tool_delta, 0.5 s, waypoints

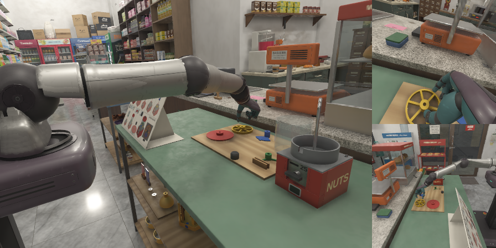R 255 314 985, -14 92 37, 93 0 36, 28, tips 15 17 124, 15 76 125, 6 44 74, -10 40 67, -21 39 60. Base. Camera 391, -2 31 95, 100 7 0

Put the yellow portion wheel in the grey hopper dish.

R494500536500500501494t501506499i501495499m500500500r500500499l499500500 B500500500
